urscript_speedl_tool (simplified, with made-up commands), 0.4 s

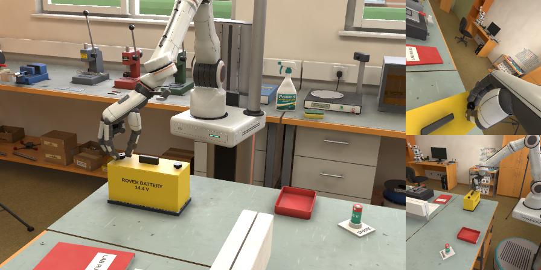R -241 528 1326, 0 100 0, -94 0 -35, 18, tips 21 48 176, 34 86 178, 9 88 179, -14 60 82, -31 58 74. Base. Camera 686, 1 33 94, 100 -2 0

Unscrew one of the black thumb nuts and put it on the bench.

speedl(in_tool([0.004, 0.003, -0.003, 0.00, 0.01, 1.82]), a=5)
rq_move(210)
set_thumb([0.000, -0.010, 0.000])
set_index([0.000, 0.007, -0.002])
set_middle([0.000, 0.006, -0.001])
set_ring([0.000, 0.000, 0.000])
set_little([0.000, 0.000, 0.000])
set_base([0.000, 0.000, 0.000])
